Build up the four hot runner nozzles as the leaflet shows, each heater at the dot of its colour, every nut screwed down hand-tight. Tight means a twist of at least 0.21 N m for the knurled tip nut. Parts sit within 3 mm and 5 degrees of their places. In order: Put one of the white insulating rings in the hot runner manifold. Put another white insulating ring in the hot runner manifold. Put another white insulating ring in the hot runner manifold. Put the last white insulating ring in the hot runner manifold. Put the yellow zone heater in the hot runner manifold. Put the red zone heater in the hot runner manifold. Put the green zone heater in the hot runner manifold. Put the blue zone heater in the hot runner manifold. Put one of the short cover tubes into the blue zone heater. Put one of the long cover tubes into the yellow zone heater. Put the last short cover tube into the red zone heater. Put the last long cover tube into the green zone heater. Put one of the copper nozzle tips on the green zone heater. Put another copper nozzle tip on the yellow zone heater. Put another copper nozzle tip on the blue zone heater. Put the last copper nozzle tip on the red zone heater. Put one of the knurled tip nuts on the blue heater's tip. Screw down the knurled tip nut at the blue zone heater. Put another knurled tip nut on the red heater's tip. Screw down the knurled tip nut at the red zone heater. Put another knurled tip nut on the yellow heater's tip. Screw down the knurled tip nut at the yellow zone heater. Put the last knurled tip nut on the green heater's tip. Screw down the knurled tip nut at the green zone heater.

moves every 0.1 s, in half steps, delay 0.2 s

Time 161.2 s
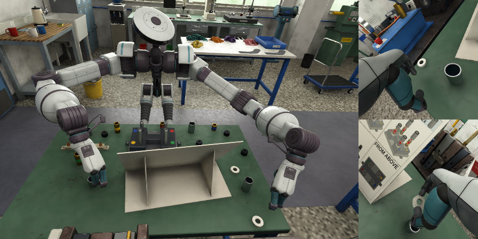C536 R435659374500600498556498417019t524530634i525584635m509554585e344619478 L601667363499600500543501590030t524477635i524407637m508446593e599638493

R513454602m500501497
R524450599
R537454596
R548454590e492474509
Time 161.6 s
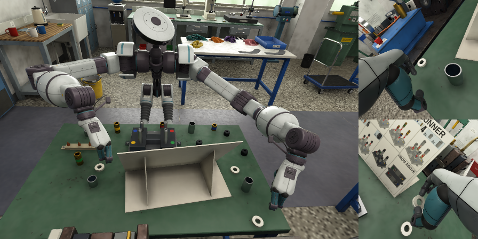C536 R436650394501600498556498417019t524530634i525584635m509555582e333615487 L601667363499600500543501590030t524477635i524407637m508446593e599639493

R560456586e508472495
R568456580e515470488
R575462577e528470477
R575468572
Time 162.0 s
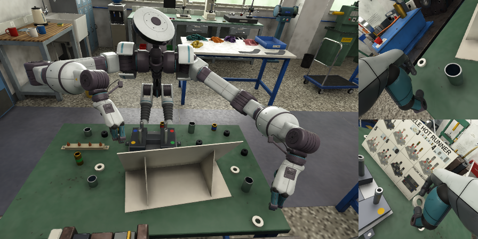C536 R446641413501600498556498417019t524530634i525584635m509555582e331611490 L601667363499600500543501590030t524477635i524407637m508446593e599639493

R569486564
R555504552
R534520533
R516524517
